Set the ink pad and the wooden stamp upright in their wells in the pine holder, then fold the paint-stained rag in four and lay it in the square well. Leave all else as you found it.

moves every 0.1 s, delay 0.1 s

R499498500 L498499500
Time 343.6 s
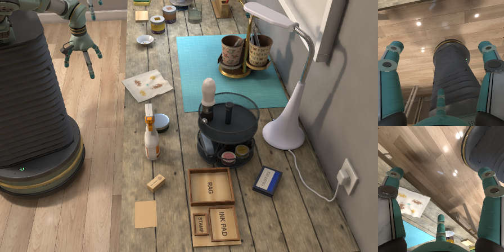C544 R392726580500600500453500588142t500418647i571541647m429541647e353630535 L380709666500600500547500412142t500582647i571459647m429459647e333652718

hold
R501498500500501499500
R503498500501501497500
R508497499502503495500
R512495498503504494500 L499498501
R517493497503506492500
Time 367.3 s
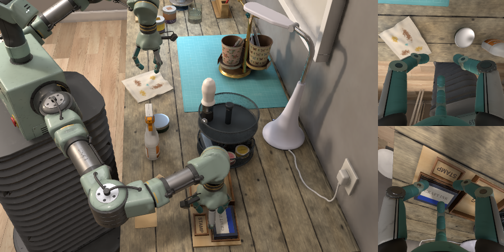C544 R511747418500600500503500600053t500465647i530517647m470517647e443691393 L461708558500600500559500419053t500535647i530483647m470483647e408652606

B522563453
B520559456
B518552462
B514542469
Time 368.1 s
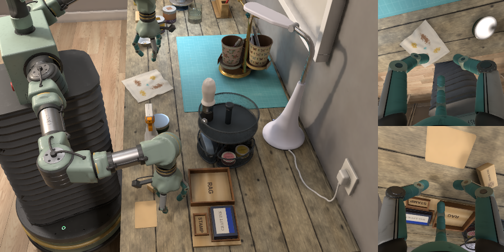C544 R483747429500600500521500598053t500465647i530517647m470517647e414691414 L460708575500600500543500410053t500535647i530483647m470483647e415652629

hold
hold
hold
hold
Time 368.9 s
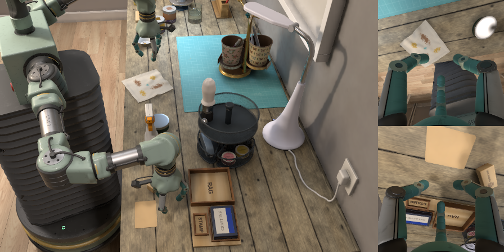C544 R483747428500600500521500598053t500465647i530518647m470517647e414691414 L460708575500600500543500410053t500535647i530483647m470483647e415652629

R487491519500512500500
R479488533500521500500
R473488543500526500500
R469495549500529500500
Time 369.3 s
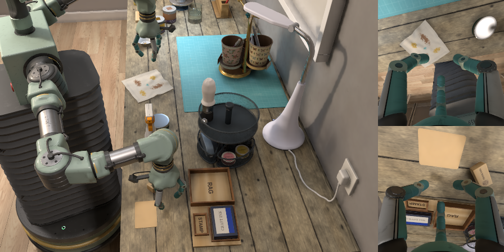C544 R479745434500600500534500594053t500465647i530518647m470517647e412691413 L460708575500600500543500410053t500535647i530483647m470483647e415652629

R468503549500528500500
R473508541500524500500e498507500 L499499501
R479508531500518500500e499507500
R487505519501511500500
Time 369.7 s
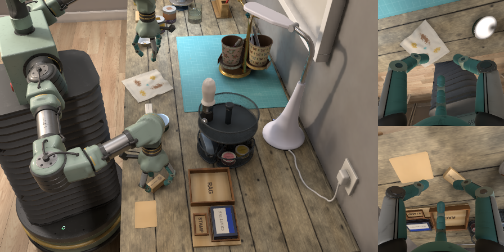C544 R470746448500600499559500581053t500465647i530518647m470517647e410693413 L460708575500600500543500410053t500535647i530483647m470483647e415652629

hold
hold
hold
hold
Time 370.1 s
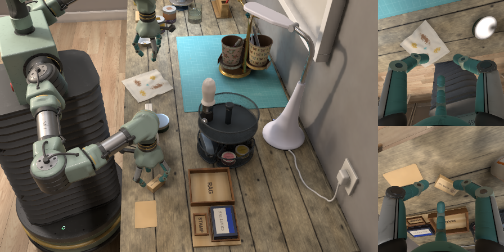C544 R468747452500600500565499576053t500465647i530518647m470517647e410694413 L460708575500600500543500410053t500535647i530483647m470483647e415652629

hold
hold
hold
R500499500
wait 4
R498506501499501500500
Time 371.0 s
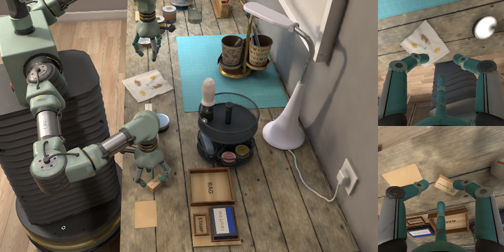C544 R469748452500600500565499576053t500465647i530518647m470517647e410694413 L460708575500600500543500410053t500535647i530483647m470483647e415652629

R498514501
R498521501
R498523501
R499522501
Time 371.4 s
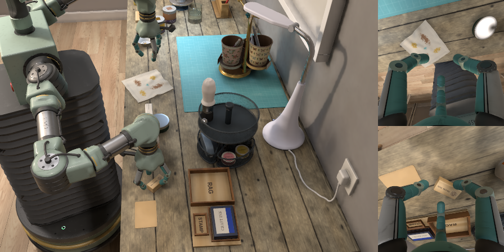C544 R468753452500600500565500576053t500465647i530518647m470517647e410694413 L460708575500600500543500410053t500535647i530483647m470483647e415652629

R499520501
R499513500
hold
R498501500500500500500
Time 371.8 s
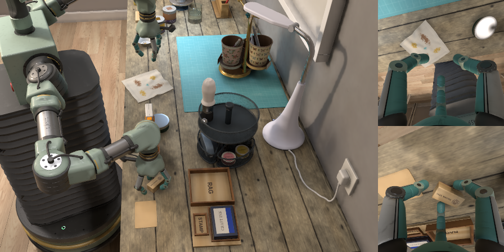C544 R468759452500600500565500576053t500465647i530518647m470517647e410694413 L460708575500600500543500410053t500535647i530483647m470483647e415652629

Rt500505500i496498500m504498500
Rt500513500i489494500m511494500
Rt500513500i489494500m511494500
Ri492495500
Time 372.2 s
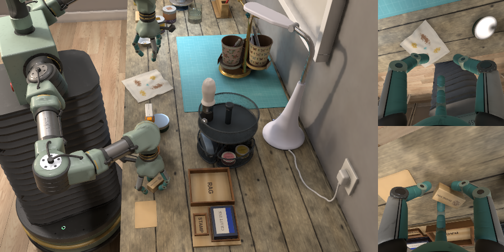C544 R468759452500600500565500576034t500476647i522513647m478513647e410694413 L460708575500600500543500410053t500535647i530483647m470483647e415652629

Rt500505498i494496497m507496497
Rt500508495i488493493m513493493
Rt500513493i481490489m520489489
Rt500513494i480490490
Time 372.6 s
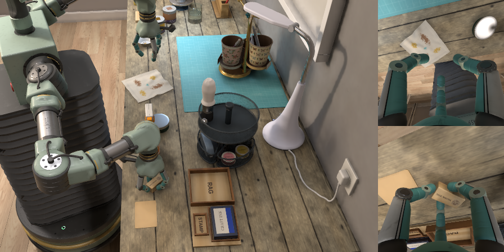C544 R468759452500600500565500576026t500482644i520510645m480509646e410694413 L460708575500600500543500410053t500535647i530483647m470483647e415652629

Rt500511495i480492490m520492490
Rt500509496
Rt500508496
hold
Rm521494490
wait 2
R499486500i479494491m521494490 Lt500491500i495503500m505503500
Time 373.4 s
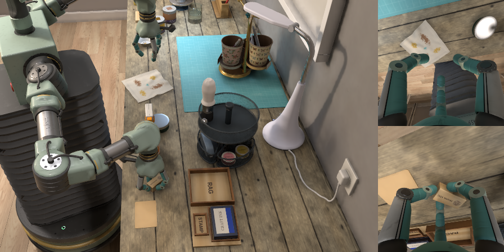C544 R468759452500600500565500576024t500483644i520509645m480509646e410694413 L460708575500600500543500410053t500535647i530483647m470483647e415652629

R501473499500499500500 Lt500489500
R508462492500495500500 Lt500495500i495503500m505503500
R517459482500489500500t500507497i479494490m521494490 Lt500496500i495503500m505503500
R530465469500481500500 Lt500495499i494503498m506503498
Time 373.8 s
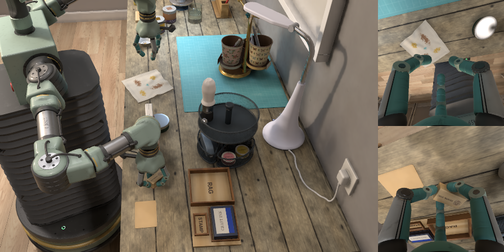C544 R470750450500600500562500578024t500484644i520509646m480509646e411693413 L460708575500600500543500410038t500526647i524486647m476486647e415652629

R542473458500474500500m522495490e523492508 Lt500483493i480511490m520511490
R549482451500470500500i478494490 Lt500494498i492504497m508504497
R553488447500469500500 Lt500505502i504498503m496498503
R553495446500469500500i478494489m522495489
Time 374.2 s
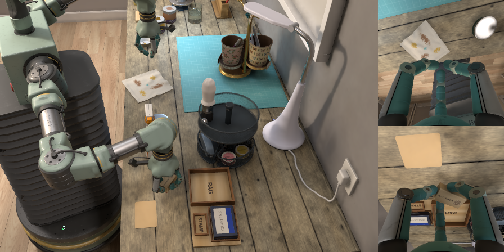C544 R485743436499600501537500593024t500484644i520510646m480510646e418690415 L460708575500600500543500410018t500518644i514492644m486492644e415652629

R553501446499470499500 Lt500506502
R551507448499472499500
R547510451499474499500t500506497i478495489
R539510459499479499500
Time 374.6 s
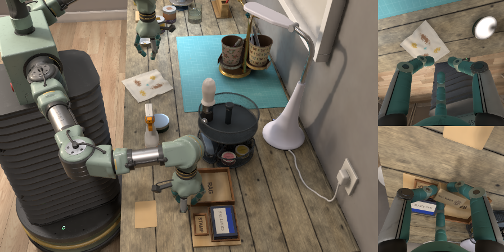C544 R502745420499600501508499600024t500484644i520510646m480510646e431687422 L460708575500600500543500410031t500524646i521488647m479488647e415652629

R529508469499484499500
R517504481t500506498
R508501491499495499500
R501499497499498499500t500505498
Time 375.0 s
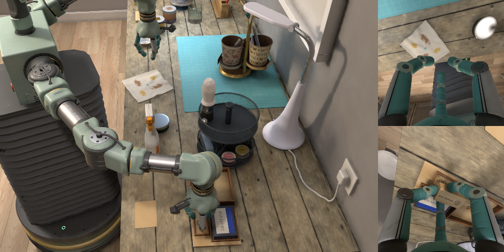C544 R510747412499600501494499600024t500484644i520510645m480510646e441687429 L460708575500600500543500410031t500524646i521488647m479488647e415652629

hold
Ri477495489m523495489
R499498501
Ri478496490
R499499501
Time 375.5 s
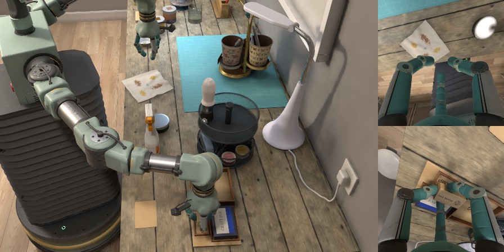C544 R510747412500600500493500600024t500484644i520510645m480510646e441687429 L460708575500600500543500410031t500524646i521488647m479488647e415652629

R498506500
R498514500m523496489
R498518500t500504498
R498518500
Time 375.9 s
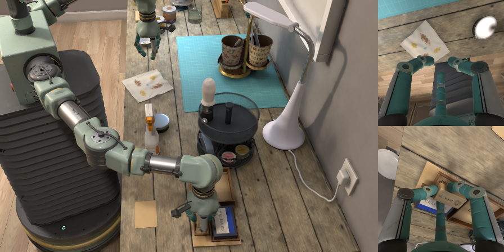C544 R510750411500600500493500600024t500484644i520510646m480510646e441687429 L460708575500600500543500410031t500524646i521488647m479488647e415652629

R499515501i477496489
R498513501
R498509501
R498504501
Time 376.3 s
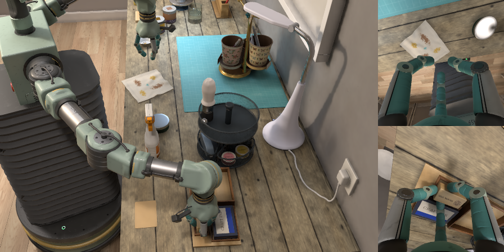C544 R510756411500600500493500600024t500484644i520510645m480510646e441689429 L460708575500600500543500410031t500524646i521488647m479488647e415652629

Rm523496489
Rt500503499
hold
hold
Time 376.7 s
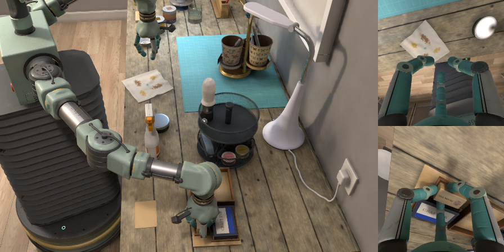C544 R510757411500600500493500600025t500484644i520510645m480510646e441690429 L460708575500600500543500410031t500524646i521488647m479488647e415652629

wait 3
Rm524497489
Rt500503499
Ri476497489
Rt500502499
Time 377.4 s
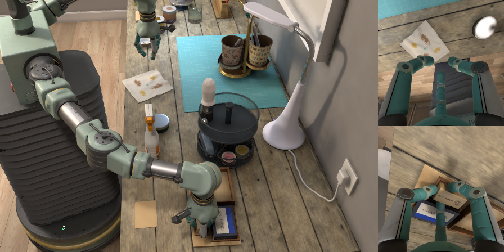C544 R510757411500600500493500600025t500484644i520510646m481510646e441690429 L460708575500600500543500410031t500524646i521488647m479488647e415652629

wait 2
Rt500501500i487496495m513496495
Rt500501500i499500500m501500500
Rt500499500i501501500m499501500
Rt500498500i502502500m498502500
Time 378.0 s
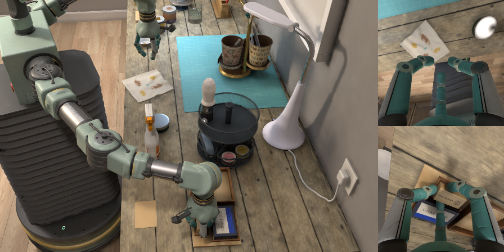C544 R510757411500600500493500600027t500483645i522511646m479511646e441690429 L460708575500600500543500410031t500524646i521488647m479488647e415652629

Rt500496500i502502500m498502500
Rt500492501i504503500m497503500
Rt500492501i503503500m497503500
Rt500494501i501502500m498502500
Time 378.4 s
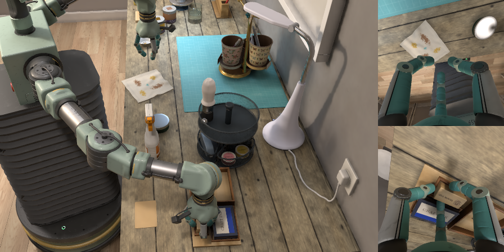C544 R510757411500600500493500600038t500475646i525514646m476513646e441690429 L460708575500600500543500410031t500524646i521488647m479488647e415652629

R498498501t500496501
hold
R498493501
R498484501
R498475501t500504500i497498500m504498500
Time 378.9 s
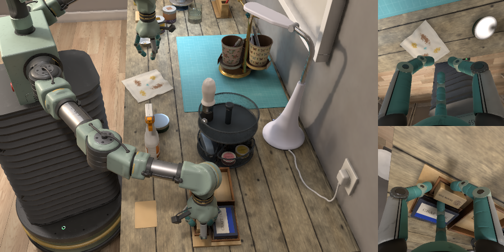C544 R510756411500600500493500600041t500472647i525515646m475514646e441689429 L460708575500600500543500410031t500524646i521488647m479488647e415652629

R498470501
R498473501i497498500
R498482501t500502499m502499499
Rt500507498i492495497m508495497
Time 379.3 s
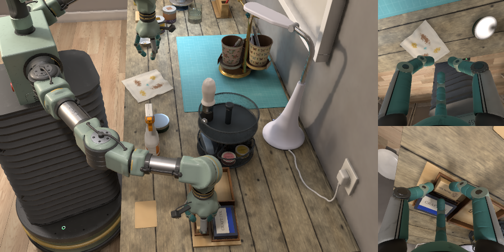C544 R510748411500600500493500600034t500475646i522513646m479512646e441687429 L460708575500600500543500410031t500524646i521488647m479488647e415652629

Rt500501500i499499500m502499500
Rt500506498i492496497m508496497
Rt500497501i502502502m496502502
Rm496502502
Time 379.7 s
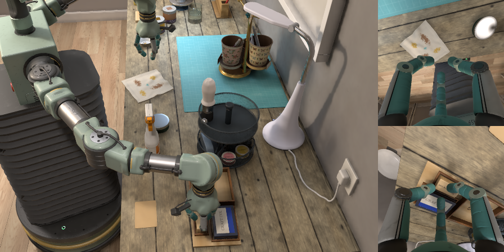C544 R510747411500600500493500600021t500481645i517509644m485509644e441687429 L460708575500600500543500410031t500524646i521488647m479488647e415652629

B499505496
B497516490
B495529481
Ri501500500 B493541473
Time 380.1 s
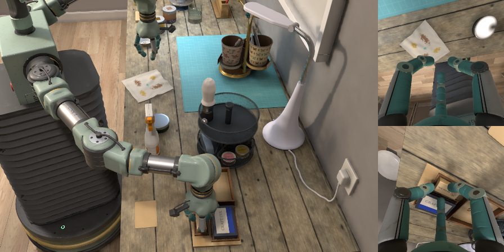C544 R506748411500600500495500600031t500477646i520512647m480512647e434687431 L459709575499600501541501409031t500524646i521488647m479488647e414652633

B491552465
B490560460
B489566456
B489569454
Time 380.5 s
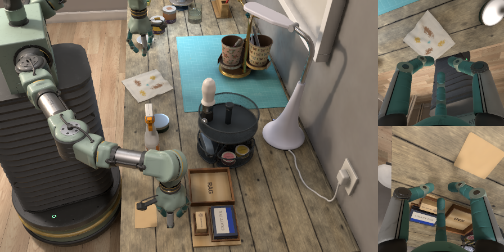C544 R479747415500600500505500600031t500477646i521512647m480512647e409687442 L448708583500600500532500405031t500524646i521488647m479488647e410652645

B489570453
B490567454
B490563457
B491556462
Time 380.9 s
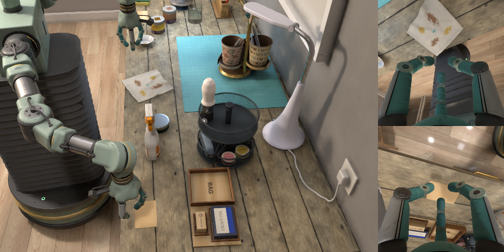C544 R446747423500600500517500598031t500477646i521512647m480512647e381687458 L437708594500600500520500402031t500524646i521488647m479488647e407652659

B492548468
B494536475
B495524484
B498511493
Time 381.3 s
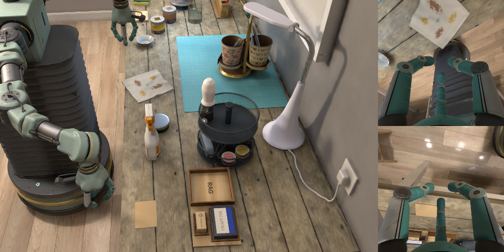C544 R425747431500600500526500597031t500477646i521512647m480512647e365687470 L431708602500600500511500401031t500524646i521488647m479488647e407652667

hold
hold
hold
hold
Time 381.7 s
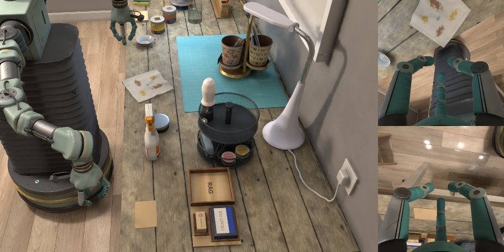C544 R424748431500600500526500596031t500477646i521512647m480512647e365687470 L431709601500600501511501401031t500524646i521488647m479488647e407652668

hold
hold
hold
hold
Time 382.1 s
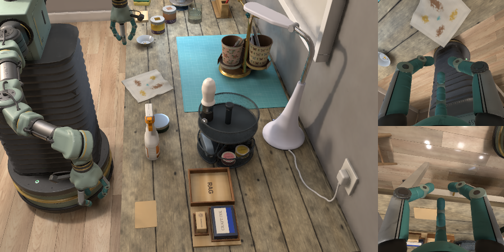C544 R424747431500600500526500596031t500477646i521512647m480512647e364687470 L431708602500600500511500401031t500524646i521488647m479488647e407652668

hold
hold
hold
R498495512500497500500 L502505504500497500500
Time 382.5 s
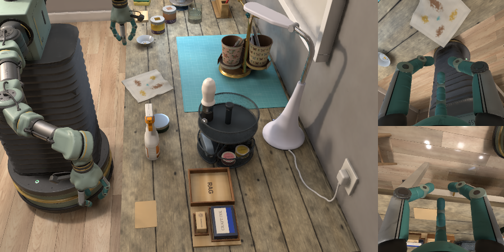C544 R424747431500600500526500596031t500477646i521512647m480512647e364687470 L431708602500600500511500401031t500524646i521488647m479488647e407652668

R497493524500493500500 L507513506500494500500
R496489542500488500500 L515527511500488500500
R494485557500484500500 L522537514500483500500
R494483568500481500500 L527547518500479499500
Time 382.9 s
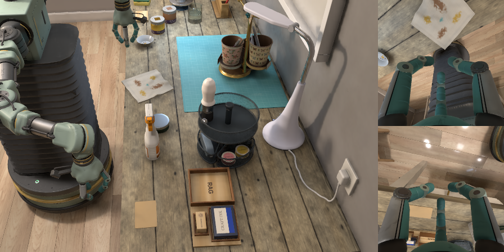C544 R423745441500600500516500599031t500477646i521512647m480512647e357687468 L435715604499600501520501402031t500524646i521488647m479488647e408656670

R494482574500479500500 L530551520500476499500
R496484576500478500500 L531554521500475499500
R499485577500477500500 L532555520499475499500
R503487577501477500500 L531555520499475499500
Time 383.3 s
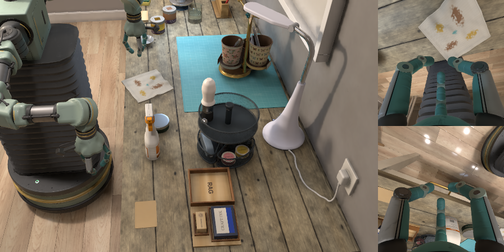C544 R422740464500600499493501600031t500477646i521512647m480512647e351687466 L444731610500600500545501411031t500524646i521488647m479488647e412668672

R507489577501477500500 L531554520499476499500
R511491577501477500500 L528549519500478500500
R514493576501478500500 L524543517500481500500
R517495576501478500500e541494512 L518531512500485500500
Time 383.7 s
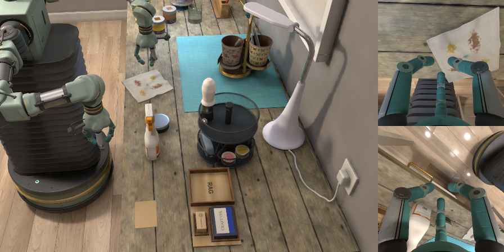C544 R425738488501600499469501595031t500477646i521512647m480512647e357686468 L454748616499600500566500425031t500524646i521488647m479488647e413680673

R520496575501478500500e547492516 L512521508500490499500
R522497574500478500500 L506510505
R522498574500478500500
R523498573500478500500
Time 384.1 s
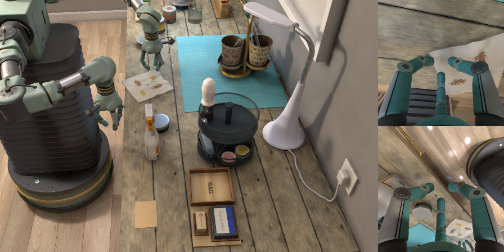C544 R430737508500600500450501587031t500477646i521512647m480512647e368685471 L457754618500600500572500430031t500524646i521488647m479488647e414684673

R523498574501478500500
R524499573501478500500
R525501573501478500500
R528503572500479500500
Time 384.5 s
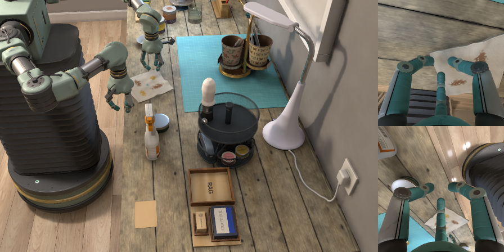C544 R439737534500600500429500570031t500477646i521512647m480512647e389683484 L457754618500600500572500431031t500524646i521488647m479488647e414684673

R530505571500480500500
R533508569500480500500
R535512567500481499500
R538515564500482499500
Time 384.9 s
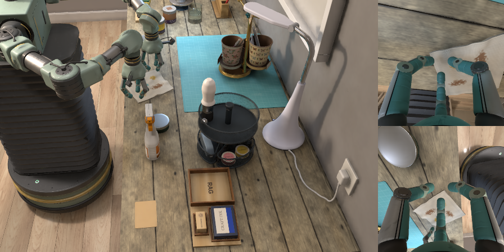C544 R449740555499600500415500553031t500477646i521512647m480512647e406683500 L457753618500600500572500430031t500524646i521488647m479488647e414684673

R541518561500483499500
R544520558501484499500
R545522556501485499500
R544522553500486499500
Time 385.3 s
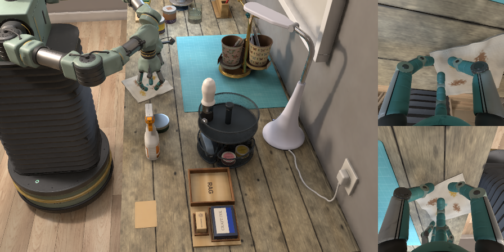C544 R460745572500600500408500539031t500477646i521512647m480512647e415685514 L457753618500600500572500430031t500524646i521488647m479488647e414684673

R540521548500487499500
R531516537500490499500
R521511526500493499500
R511505514
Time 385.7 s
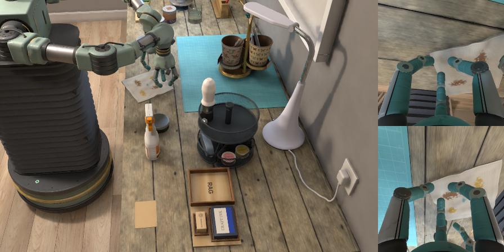C544 R473752587500600500403500525031t500477646i521512647m480512647e424688537 L457754618500600500572500431031t500524646i521488647m479488647e414684673

hold
hold
R499499501
hold
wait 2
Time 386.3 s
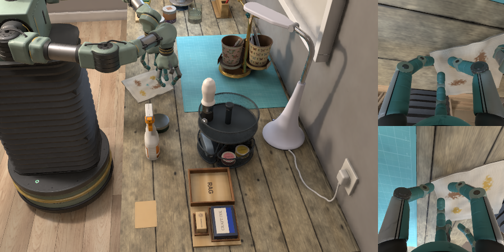C544 R475753589500600500403500524031t500477646i521512647m480512647e424689540 L457753618500600500572500430031t500524646i521488647m479488647e414684673

hold
R499499499
hold
hold
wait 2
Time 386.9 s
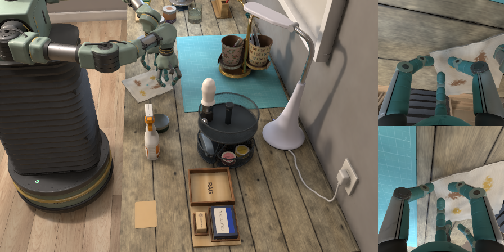C544 R475754589500600500403500524031t500477646i521512647m480512647e424689539 L457753618500600500572500430031t500524646i521488647m479488647e414684673

R499503501 L498503501500499500500
R499511502500499500500 L498511502
R500518503 L498519503500498500500
R500521503500498500500 L498522503500498500500
R500518503 L498519503
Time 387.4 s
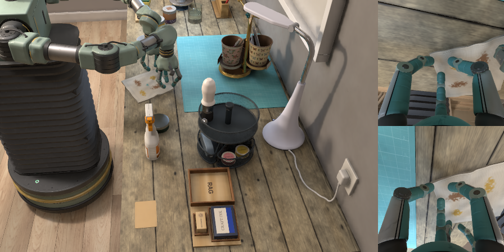C544 R475756589500600500403500523031t500477646i521512647m480512647e424691540 L457756618500600500573500431031t500524646i521488647m479488647e414685673

R499513502 L498513502
R499507501 L498507501
R498505500
R499504500m499501500 L499504501i500499500
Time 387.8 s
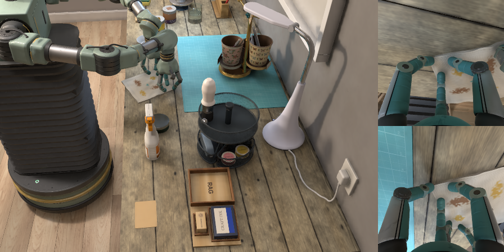C544 R475761590500600500402500522031t500477646i521512646m480511646e424694541 L457761619500600500574500432031t500524646i521489647m480489647e414688673

L499503501m499499500
R499503500t500504500i496499500m504499500 L499502501t500496500i495502500m504502500
Rm503499501
R499502500t500504501m503498501 Lt500496500
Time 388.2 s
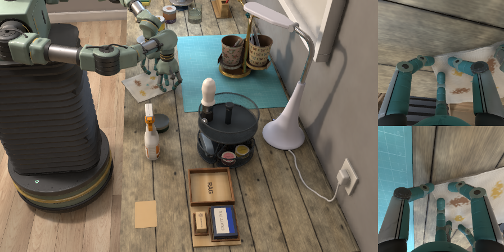C544 R475761590500600500402500522028t500479646i519511646m481511646e424694541 L457761619500600500574500432027t500522646i519490646m481490646e414688673

Rt500504500i497498500m503498500 Lt500495500i496502500m504502500
Rt500505500i497498501m504498500 Li496502500m504502500
Rt500505500i497498501m504498500 Lt500495500i496502500
Rt500505500i496498500m502499500 Lt500500499i496502500m504502500
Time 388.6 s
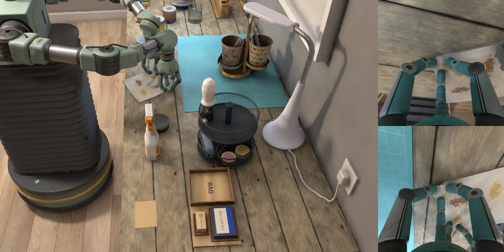C544 R475761590500600501402500522020t500484647i516509646m483510647e424694541 L457761619501600500574499432018t500519647i514492646m485492646e414688673

Rt500505500i496498500m499500500 Lt500500499i496502500
R499502499t500505500i496498500 L498502502i496502500m504502500
Rt500505500i496498500 Li496502500
Rt500505500i496498500 Li496502500m504502500
